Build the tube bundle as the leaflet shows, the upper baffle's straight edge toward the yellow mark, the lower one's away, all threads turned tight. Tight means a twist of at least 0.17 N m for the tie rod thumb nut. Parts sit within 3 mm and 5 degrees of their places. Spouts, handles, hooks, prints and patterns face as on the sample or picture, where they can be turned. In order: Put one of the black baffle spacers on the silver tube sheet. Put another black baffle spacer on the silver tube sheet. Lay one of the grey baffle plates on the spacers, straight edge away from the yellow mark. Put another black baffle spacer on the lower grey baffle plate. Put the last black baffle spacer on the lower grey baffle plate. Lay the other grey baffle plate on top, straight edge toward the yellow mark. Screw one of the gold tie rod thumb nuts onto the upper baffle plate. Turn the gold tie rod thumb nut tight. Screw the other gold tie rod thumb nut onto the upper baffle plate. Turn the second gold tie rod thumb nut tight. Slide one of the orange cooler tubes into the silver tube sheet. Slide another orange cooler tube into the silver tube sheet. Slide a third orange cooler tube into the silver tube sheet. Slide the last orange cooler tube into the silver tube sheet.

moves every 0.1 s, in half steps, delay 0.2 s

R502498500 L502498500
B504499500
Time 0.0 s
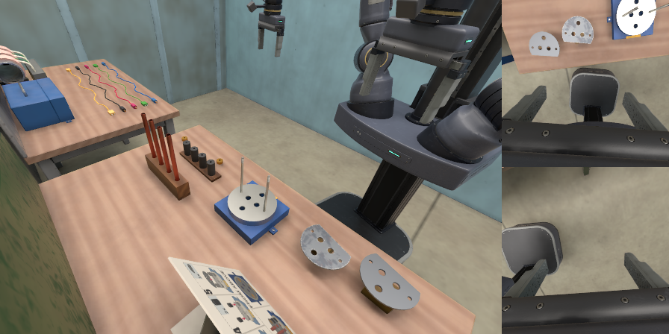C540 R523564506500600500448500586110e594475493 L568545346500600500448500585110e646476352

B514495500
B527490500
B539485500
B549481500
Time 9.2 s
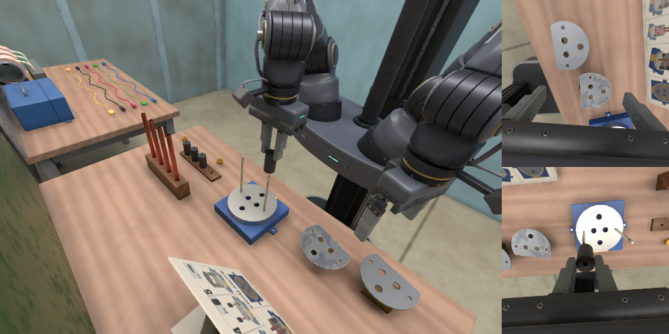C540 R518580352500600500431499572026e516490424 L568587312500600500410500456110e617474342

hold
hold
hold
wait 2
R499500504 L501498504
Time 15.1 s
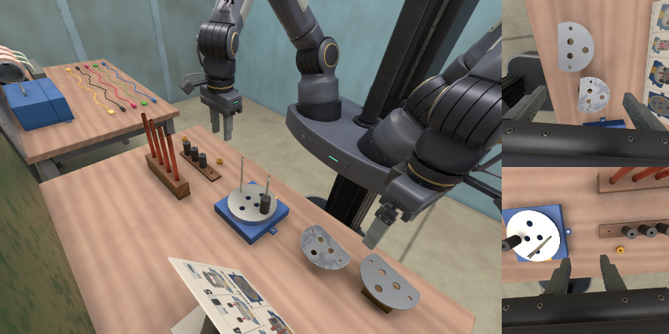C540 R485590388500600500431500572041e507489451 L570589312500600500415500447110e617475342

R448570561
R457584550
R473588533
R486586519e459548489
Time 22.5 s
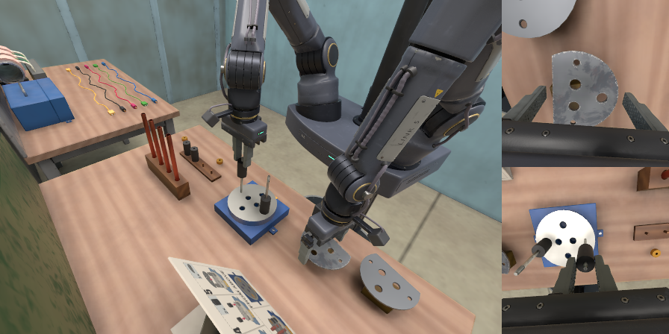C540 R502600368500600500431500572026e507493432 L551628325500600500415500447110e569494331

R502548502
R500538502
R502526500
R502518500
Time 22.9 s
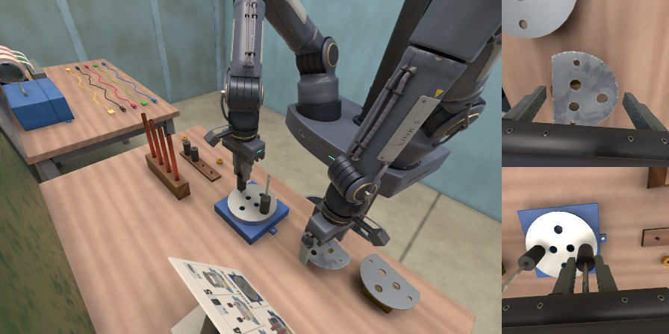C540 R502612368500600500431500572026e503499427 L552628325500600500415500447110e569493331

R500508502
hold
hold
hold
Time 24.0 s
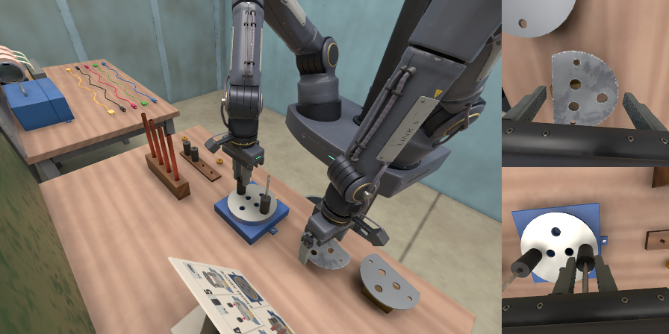C540 R502615368500600500431500572026e502502425 L552629325500600500415500447110e569494331

L491498496498502502490
L491498496497502504490
L493498496497502504490
hold
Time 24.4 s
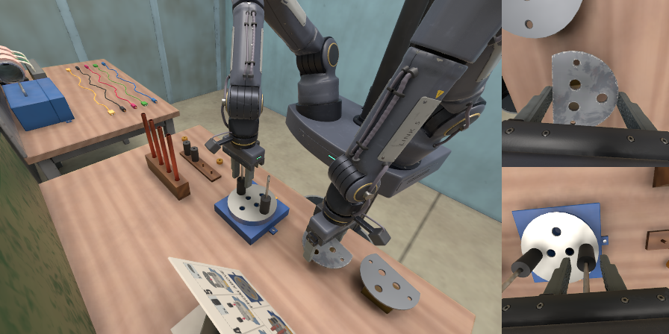C540 R502615368500600500431500572041e502502424 L553629326502600501415502447091e569494330

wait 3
R500470502 L491482494
R500438502 L491464494497502504500
R502408502 L494454499500516502500
R498398508 L501456504500532500500e548476496
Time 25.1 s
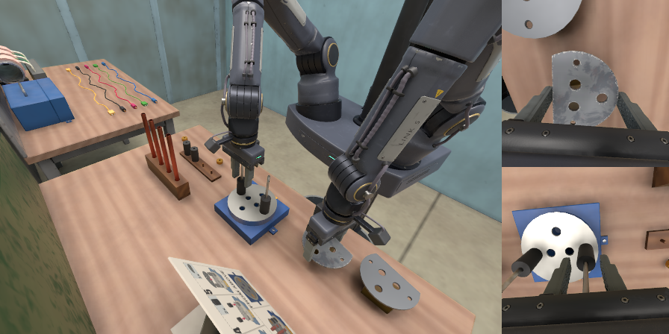C540 R502613368500600500431500572041e503501425 L552628326501600500415501447091e570493331

R478408528 L502456502500538500500
R456432552 L500456502500538500500
R440464573 L497458504500540500500
R432488582 L497458505500540500500
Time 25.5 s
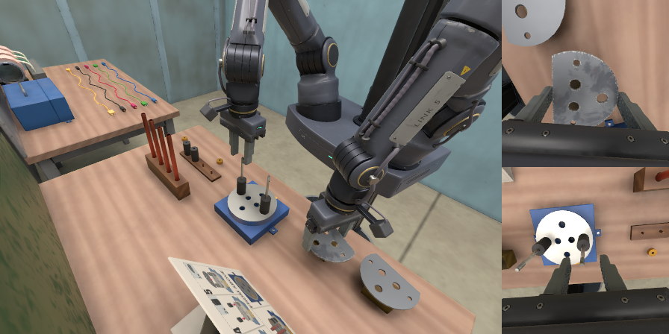C540 R500594371500600500431500572041e507492436 L552619325500600500406500465091e580487331

R427504585 L497458505500538500500
R427510583 L497460505500538500500
R429518583e483512552 L497460505500538500500
R429526583 L494460507500538500500
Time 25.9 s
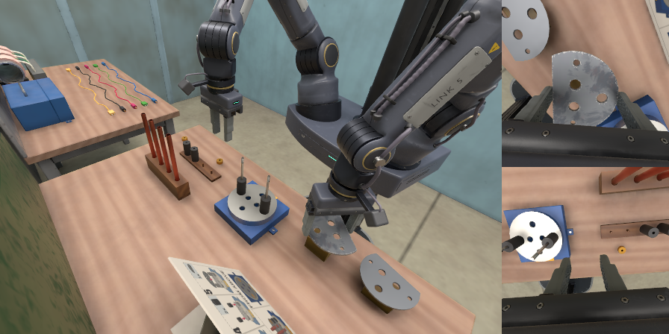C540 R483590389500600500431500572041e506489453 L551609326500600500400500497091e591482332

R432538580 L492460509500538500500
R436548572 L492460509500538500500
R443566566 L491462512500538500500
R456578554 L489464514500538500500
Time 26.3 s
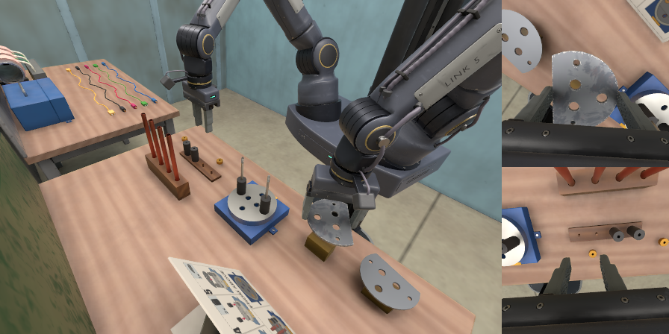C540 R470595404501600500431500572041e503492460 L549602327500600500403500522091e596480333

R469586539 L487466516500540500500
R481582523 L484468517500538500500
R492570511 L482470519500538500500
R499552504 L479474522500538500500
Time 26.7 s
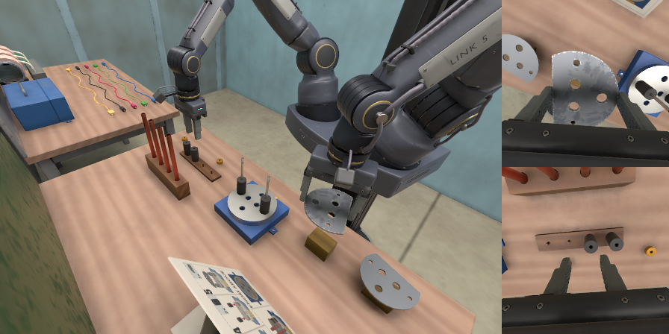C540 R459614416501600500431500572041e493503461 L546594331500600500415500553091e601479334

R502534500 L477480524500538500500
R502524500 L476486526500540500500
L476490528500538500500
R502502500 L474494527500538500500
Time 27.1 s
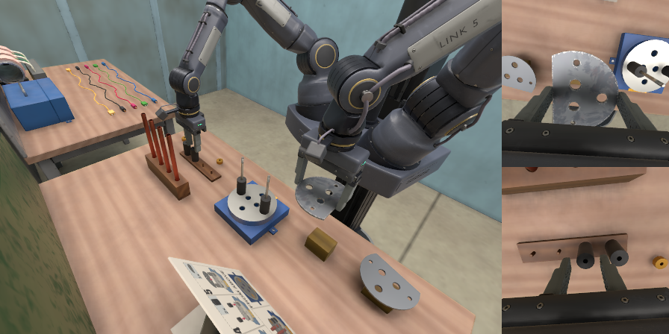C540 R458624417500600500431500572041e490507459 L542590335500600500431500573091e601479335

L474496527500538500500
L474498527500538500500
L474496527500538502500
L474496527500540502500
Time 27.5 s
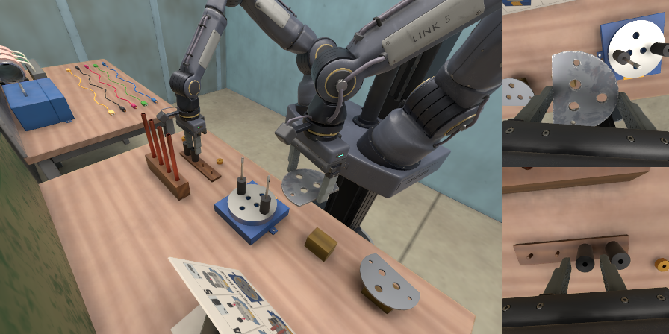C540 R458626417500600500431500572041e490508459 L536589340500600500455500589091e596480334

L474496527500538500500
L474498527500538500500
L474498527500538500500
L474496527500538500500
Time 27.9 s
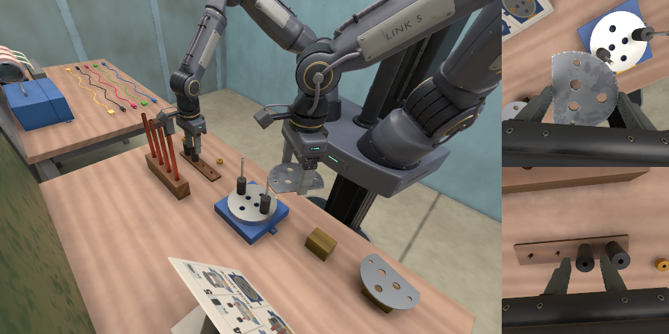C540 R458626417500600500431500572041e490508459 L529589347500600500486500599091e589482333

L474496527500538500500e470516490
L474496527500538502500
L474498527500538500500
L474498527500540500500
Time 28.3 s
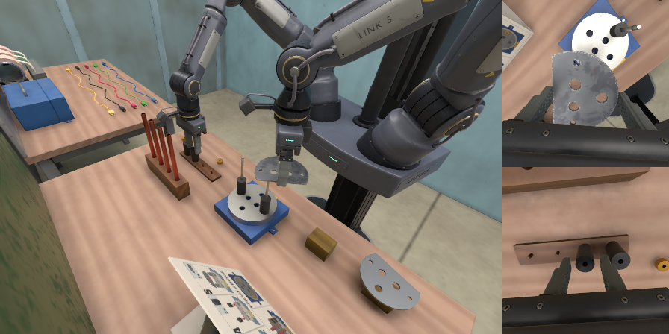C540 R458625417500600500431500572041e490508459 L524589352500600500512500599091e584484332

L476500526500538500500
L476500528500538502500
L474504525500538502500
L476508526500540500500
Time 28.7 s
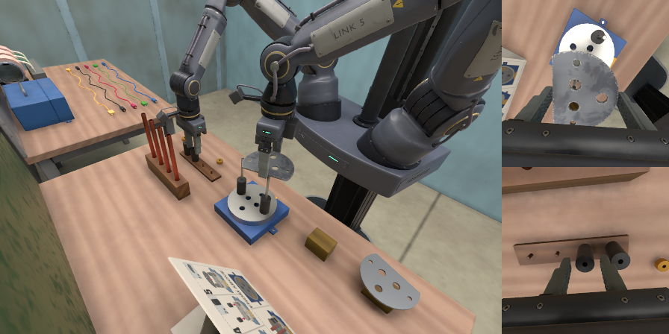C540 R458626417500600500431500572041e489508459 L518589358500600500540500591091e578487332

L487512516500538500500
L497514505500534500500
R502498498 L502508502502522500500
L502500500
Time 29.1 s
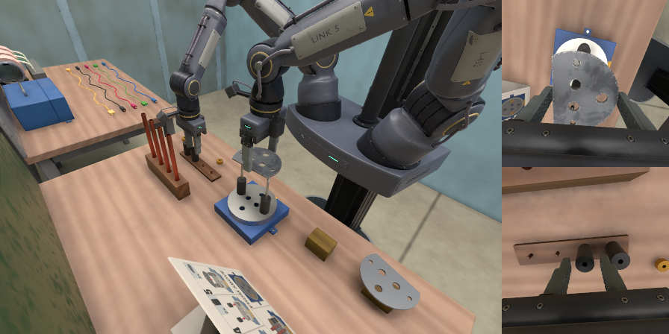C540 R458626417500600500431500572041e489508459 L513592363500600500565500576091e572491332

hold
hold
hold
hold
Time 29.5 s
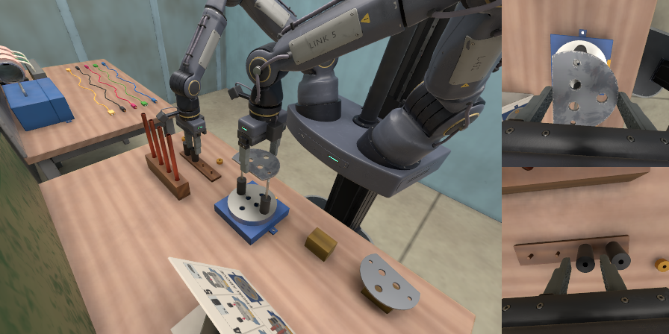C540 R458626417500600500431500572041e489508458 L512593363500600500572500569091e571492331

hold
L504498499
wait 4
L502498500
L504502501
L504506501
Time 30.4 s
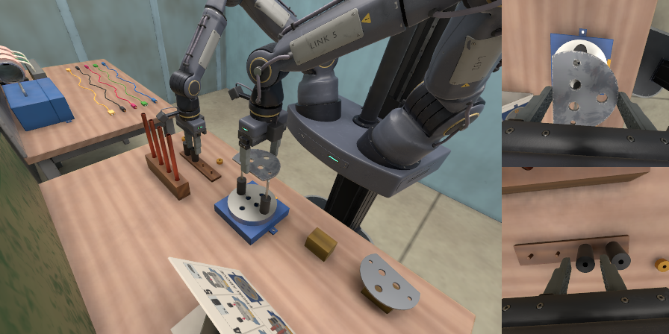C540 R458626417500600500431500572041e489508458 L513593362500600500572500569091e571492331

L502508500
L502508500
L502506500
L504502499498500500500
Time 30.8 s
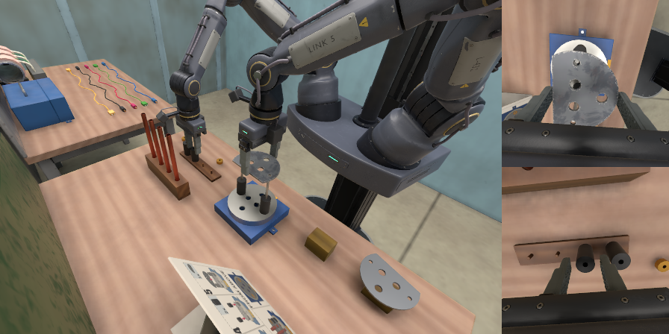C540 R458626417500600500431500572041e489508458 L513595363500600501572500569091e570493331

hold
hold
L502516498
L502536498
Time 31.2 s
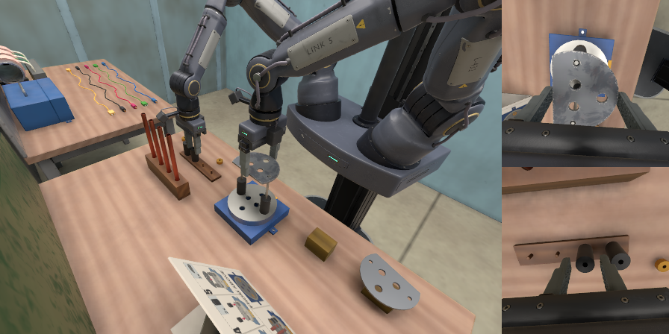C540 R458626417500600500431500572041e489508459 L513596363500600500572500569091e570493331

L502552498
L502554500
L502548500
L502538500
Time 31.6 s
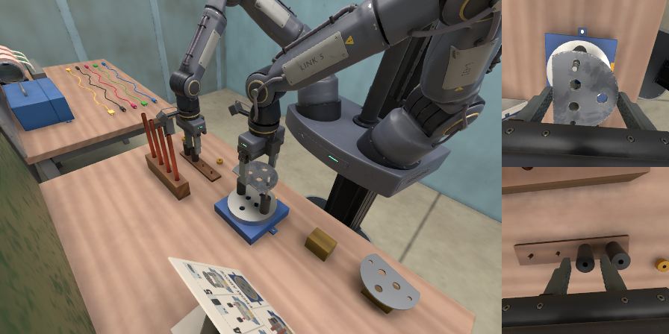C540 R458626417500600500431500572041e489508458 L513605363500600500572500569091e566496331

L502526500
L502516500
L502508500
hold
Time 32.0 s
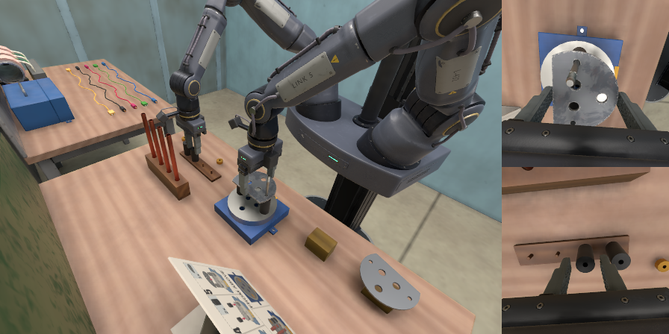C540 R458626417500600500431500572041e489508458 L513613363500600500572500569091e561500331

hold
hold
R502498500500500500460 L502498498500500500519
hold
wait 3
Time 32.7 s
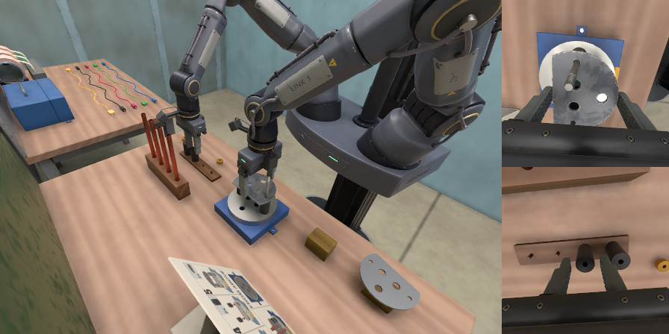C540 R458626417500600500431500572041e489508459 L513614363500600500572500569091e560501331

hold
hold
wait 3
R502470500 L502470500
R502438498 L502438500
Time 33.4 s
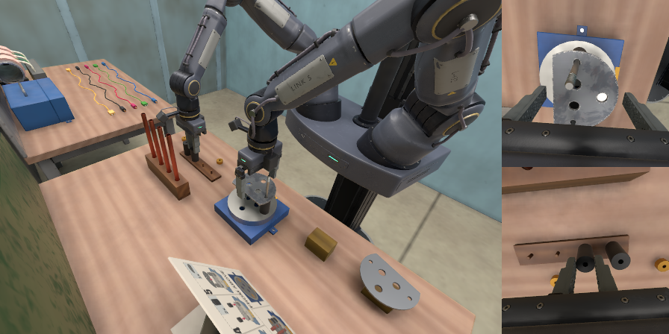C540 R458626417500600500431500572026e489508459 L513614363500600500572500569110e560501331

R507408495e533456525 L504410501e546464493
R512396490 L509402496e555462491
R521390480 L532412474500502500500
R529394469 L559436453500506500500
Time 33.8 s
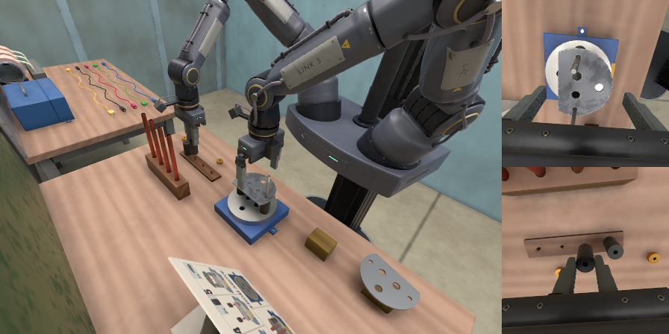C540 R459614417500600500431500572026e494502462 L513603363500600500572500569110e566496331

R542408458500500500500 L576468438500506500500
R550420445 L584490432500506500500
R558434437 L586500430500506500500
R564444430 L586500430500506500500
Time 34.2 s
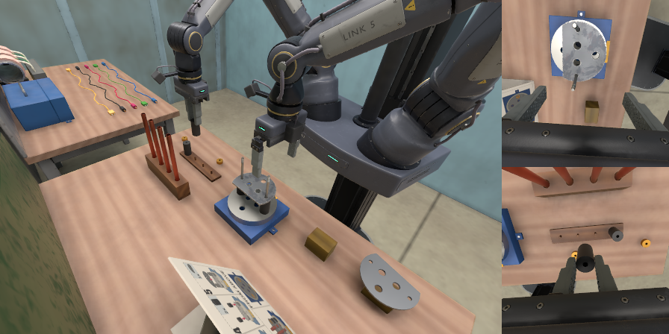C540 R464592411500600500431500572026e504491464 L523588354500600500574501567110e584487328

R571458423 L589500429500506500500
R574470421 L586502430500506498500
R574480420 L587506428
R574488420 L584510430498504500500
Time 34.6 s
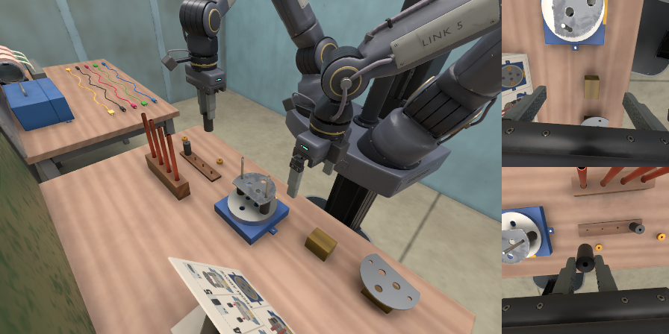C540 R478580396500600500431500572026e509486458 L542589339499600500577501563110e603482327

R574494420e499508447 L583516434498506500500
R576496420 L583524434500508500500
R576498420 L581536435500506500500
R574498421 L576546440498506500500
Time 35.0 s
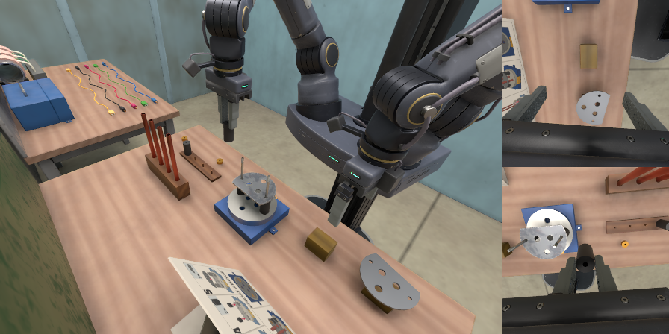C540 R496577376500600500431500573026e511487444 L562592322500600500580500560110e619479332

R569500427 L566560446498506498500
R563500432 L557574453500506498500
R548506449 L537578469500506500500
R534510464 L524576483498506500500
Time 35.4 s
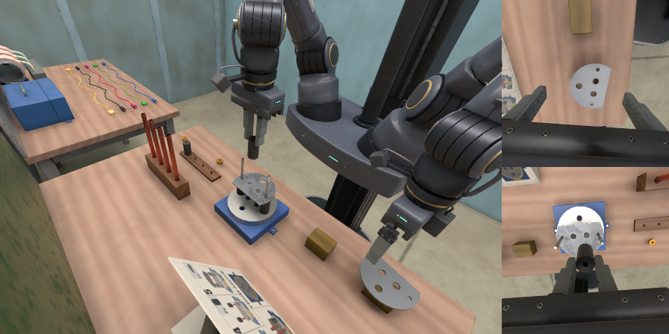C540 R510577361500600500431500573026e513488433 L576602310500600500582500557110e621481329

R518514483 L509560494
R509516494 L502542500e483530464
L502520502e492516480
R502502502 L502506502
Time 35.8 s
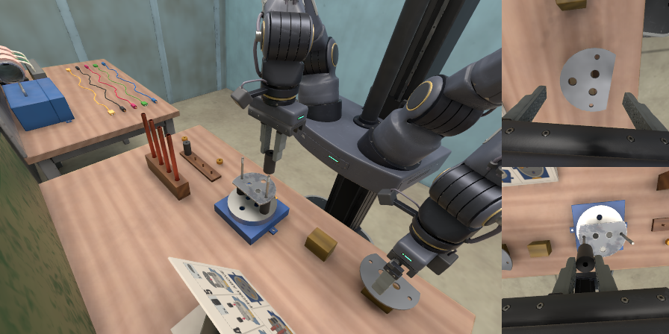C540 R518580352500600500431500573026e515490424 L582618305500600500584500554110e616489317

hold
L500498502
hold
hold
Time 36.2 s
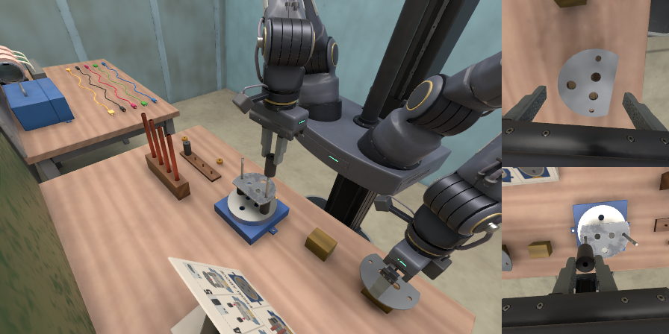C540 R518581352500600500431500572026e515491423 L582621305500600500584500554110e615491314

hold
R499498504 L499496504
hold
hold
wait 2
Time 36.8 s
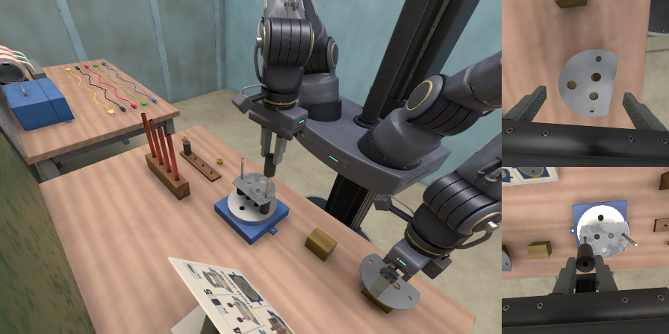C540 R518581352500600500431500572026e515491424 L582620305500600500584500554110e615491315

R502502502
R502506500
R500508500
R500508502
R499508504
R500508502
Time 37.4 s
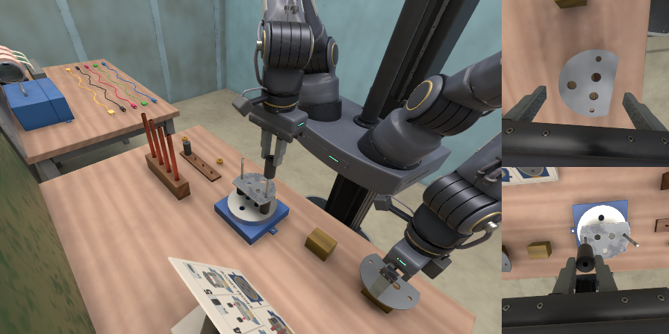C540 R518583351500600500431500572026e515491423 L582620305500600500584500554110e615491314

R502504502
hold
hold
R502518502e489512494
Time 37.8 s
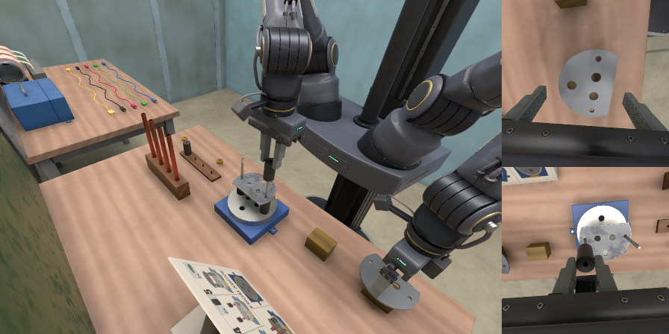C540 R518585352500600500431500572026e515492422 L582620305500600500584500554110e615491314

R500538502
R500550502
R502550502
R500544502
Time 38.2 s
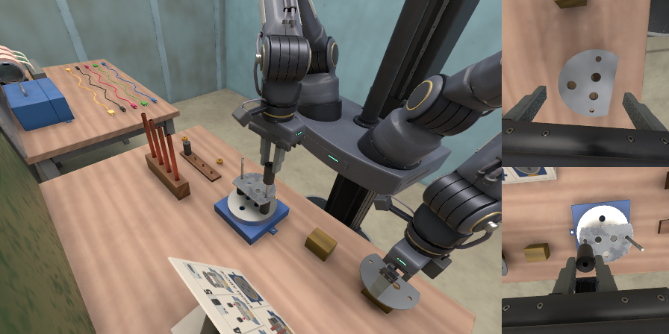C540 R518589351500600500431500572026e513494421 L582620305500600500584500554110e615491314

R500536502
R500528502
R500520502
R502508502
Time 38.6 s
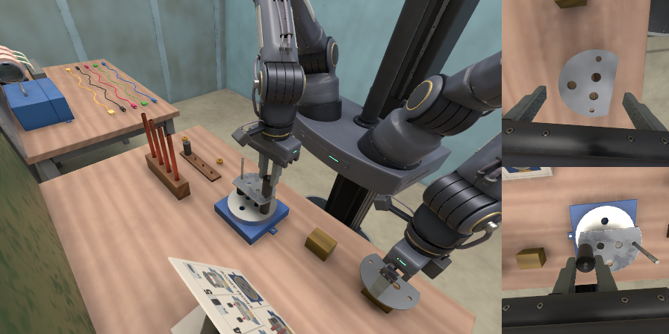C540 R518600351500600500431500572026e511498417 L582620305500600500584500554110e615491314

hold
hold
R500500502500500500515
hold
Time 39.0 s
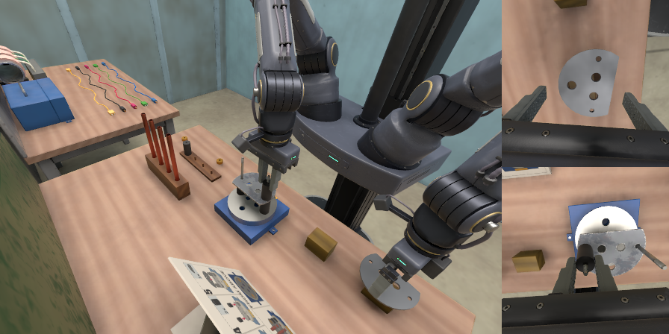C540 R518601351500600500431500572026e511498416 L582620305500600500584500554110e615491314

hold
hold
hold
hold
hold
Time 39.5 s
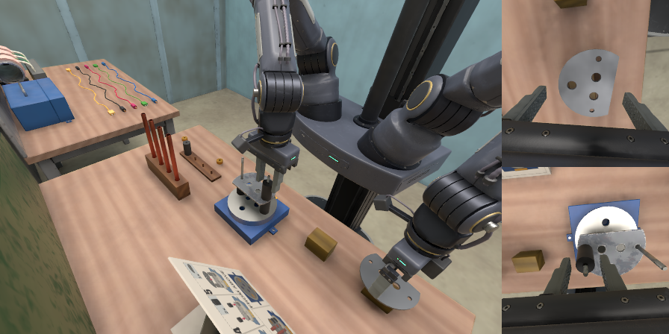C540 R518602351500600500431500572041e511499416 L582620305500600500584500554110e615491314

hold
R501470504
R496442511
R475434532
R451450557
R433470574
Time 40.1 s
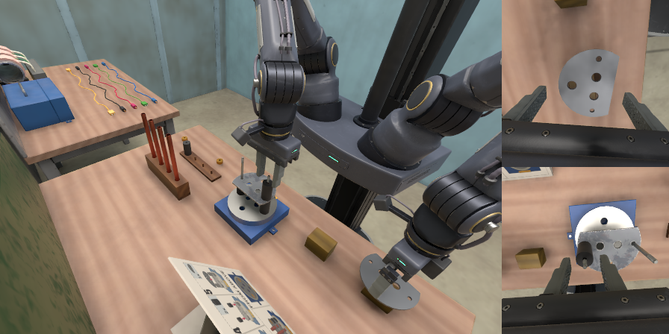C540 R517595352500600500431500572041e512496419 L582620305500600500584500554110e615491314

R430488581
R430498581e477494569
R430500581
R428500581
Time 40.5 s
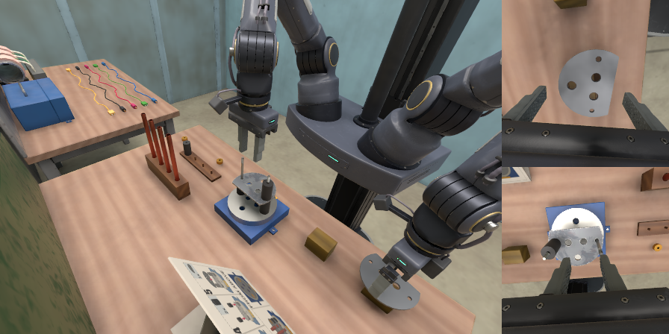C540 R504589366500600500431500572041e509490434 L582620305500600500584500554110e615491314

R427500585
R429502583
R430506581
R430510579
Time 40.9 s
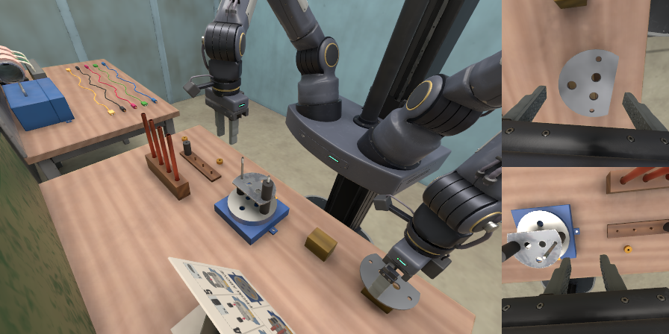C540 R489589383500600500431500572041e506489448 L582620305500600500584500554110e615491314

R428514581
R430520579
R431528577e480522537
R433538576
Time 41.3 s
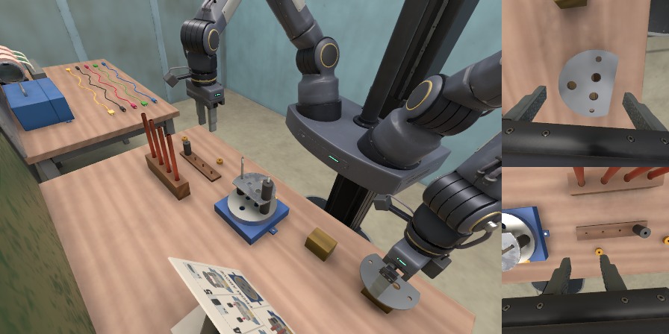C540 R473591401500600500431500572041e505490459 L582620305500600500584500554110e615491314

R438546571
R443560566
R452572555
R465582542
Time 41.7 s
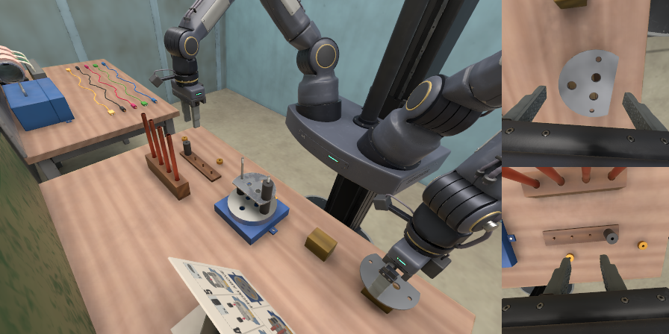C540 R457601418500600500431500572041e498497466 L582620305500600500584500554110e615491315

R479578524
R491566514
R499550506
R500534502
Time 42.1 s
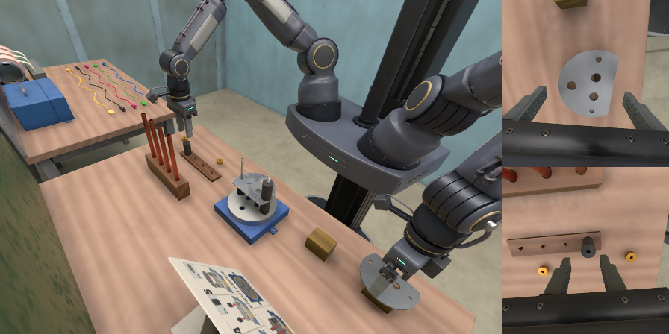C540 R450616426500600500431500572041e492505466 L582620305500600500584500554110e615491315

R500522500
R502512498
hold
hold
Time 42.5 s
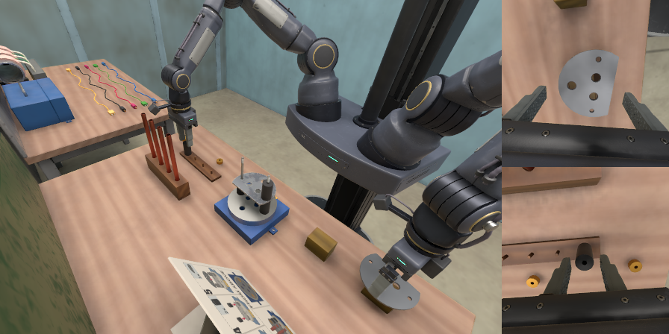C540 R450625426500600500431500572041e488510465 L582620305500600500584500554110e615491315

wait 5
R502498500500500500460
hold
hold
hold
